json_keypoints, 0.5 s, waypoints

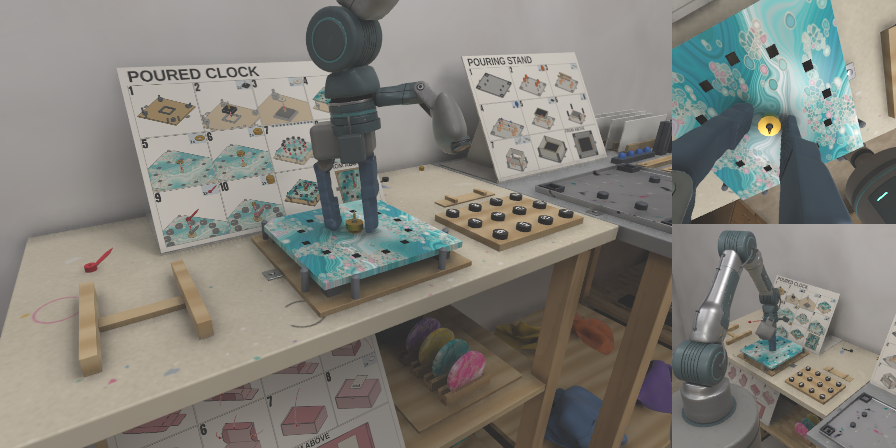R 571 26 41, -11 -5 -99, -90 -43 12, 39. Base. Camera 253 497 280, 57 -72 -39, -79 -62 -2
{"arm": {"points": [584.4, 32.0, 160.2, 597.2, 38.5, 37.5, 544.6, 13.4, 44.8]}, "base": [0.0, 0.0, 0.000]}

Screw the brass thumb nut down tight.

{"arm": {"points": [585.5, 32.8, 160.2, 586.9, 45.2, 37.7, 581.4, -8.9, 44.5]}, "base": [-0.1, -0.2, 0.000]}
